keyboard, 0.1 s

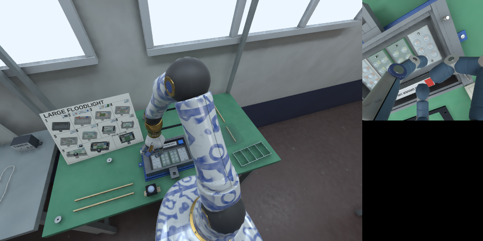R -125 708 362, -5 98 -20, -77 9 64, 9, tips 0 0 147, 16 10 108, -16 9 108. Base. Camera 1605, 0 77 64, 100 0 0

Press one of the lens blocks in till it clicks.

> a1 f4 k2 e8 l2
